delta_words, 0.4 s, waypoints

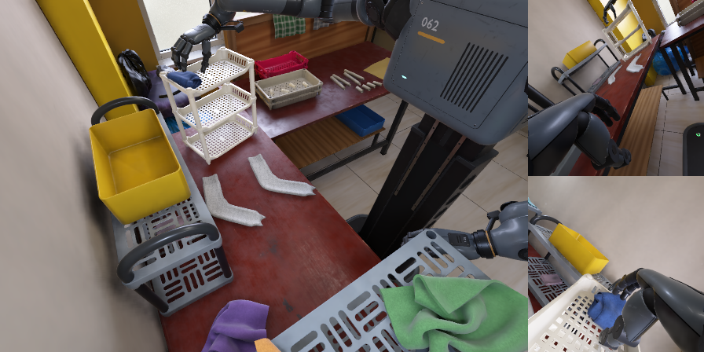R -246 398 834, -30 90 -31, -62 -44 -65, 65, tips 17 6 124, 27 87 125, 6 87 124, -16 87 121. L 408 686 317, -24 97 6, 93 25 -26, 52, tips 17 -12 124, 27 -81 124, 6 -81 124, -16 -82 121. Base. Camera 743, -2 75 66, 100 3 0

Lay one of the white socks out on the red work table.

R right 37 up 66 away 17 tipaway 8 cw 2 tipright 8t500500500i500500500m500501501r500499500 L right 0 open 1t500500500i500500500m500500500r500500500 B500500500
